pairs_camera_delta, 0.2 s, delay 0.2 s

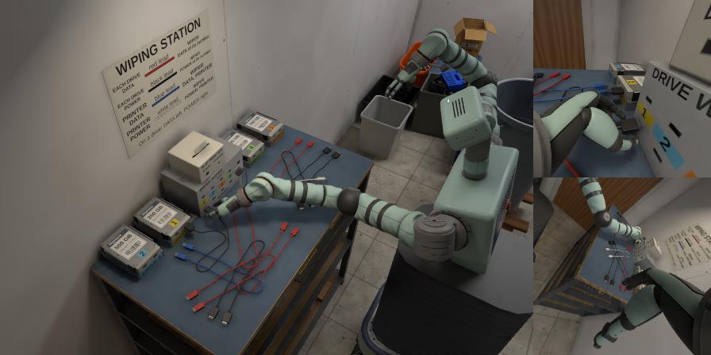R 481 -310 1559, -9 58 81, -85 38 -36, 81, tips 13 -10 103, 18 89 104, 3 90 105. L -182 107 1427, -66 13 74, 50 -65 56, 20, tips 13 -16 104, 13 -62 105, 5 -37 62. Base. Camera 1132, 0 -70 -71

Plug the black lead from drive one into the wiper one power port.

R: position x=+0 y=+0 z=+0 rotation rx=+0.0 ry=+0.0 rz=+0.0 thumb thumb_x=+0 thumb_y=+0 thumb_z=+0 | L: position x=+6 y=+6 z=-5 grip=-20 thumb thumb_x=+1 thumb_y=-8 thumb_z=-1 index index_x=+0 index_y=+9 index_z=-2 middle middle_x=+0 middle_y=+0 middle_z=+0 | base forward=+0 left=+0 turn_left=+0.0
